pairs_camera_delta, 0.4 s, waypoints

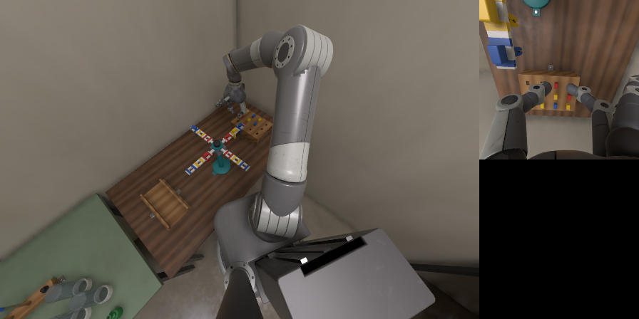R -21 -266 912, 0 51 86, -75 -56 34, 27, tips 0 -26 176, 30 124 158, 0 24 178, -30 122 159. Base. Camera 868, 0 -50 -86

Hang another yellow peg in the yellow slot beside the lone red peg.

position x=+62 y=-79 z=+126 rotation rx=-0.7 ry=+0.9 rz=-0.5 grip=+1 thumb thumb_x=+0 thumb_y=+0 thumb_z=+0 index index_x=+0 index_y=+2 index_z=-2 middle middle_x=+0 middle_y=+1 middle_z=+0 ring ring_x=+0 ring_y=+4 ring_z=-3 | base forward=+0 left=+0 turn_left=+0.0
